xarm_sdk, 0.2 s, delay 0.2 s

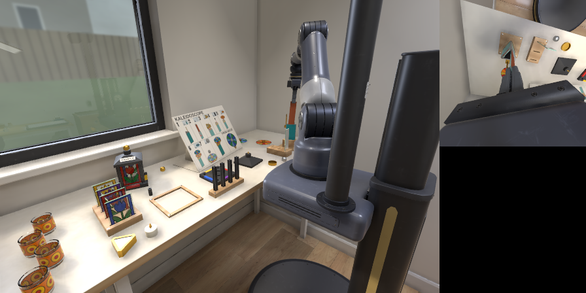R 394 -461 285, 4 3 -100, -50 86 0, 2. Base. Camera -199 670 451, 70 -63 -33, -68 -73 -5
arm.set_servo_cartesian([394.1, -461.4, 285.2, 179.7, 2.5, -149.8])
arm.set_gripper_position(14)
base.move(0.0, 0.0, 0.0)

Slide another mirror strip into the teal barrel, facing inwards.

arm.set_servo_cartesian([399.5, -458.8, 220.4, 179.7, 0.2, -149.7])
arm.set_gripper_position(0)
base.move(0.1, 0.1, 0.0)
